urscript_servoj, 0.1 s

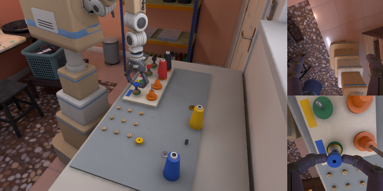R joints 15 136 -116 133 4 1 163, -60 -530 938, -1 0 -100, -3 -100 0, 24, tips 0 -22 130, 0 19 131. L joints 120 3 -121 73 -70 36 -112, 454 134 1057, 0 0 -100, 0 -100 0, 126, tips 0 75 146, 0 -74 147. Torso joints 547. Base. Camera -696 -1009 1480, 66 45 -60, 57 -82 0
servoj([0.2654, 2.3693, -2.0198, 2.3228, 0.0620, 0.0165, 2.8512]) # right
rq_move(206) # right
set_thumb([0.000, -0.022, 0.130]) # right
set_index([0.000, 0.019, 0.131]) # right
servoj([2.0870, 0.0519, -2.1203, 1.2763, -1.2175, 0.6244, -1.9482]) # left
rq_move(0) # left
set_thumb([0.000, 0.075, 0.146]) # left
set_index([0.000, -0.074, 0.147]) # left
set_torso([0.547])
set_base([0.000, 0.000, 0.0000])

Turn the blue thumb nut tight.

servoj([0.2536, 2.3637, -2.0194, 2.3227, 0.0753, 0.0170, 2.5219]) # right
rq_move(180) # right
set_thumb([0.000, -0.029, 0.130]) # right
set_index([0.000, 0.026, 0.130]) # right
servoj([2.0869, 0.0509, -2.1206, 1.2751, -1.2177, 0.6250, -1.9484]) # left
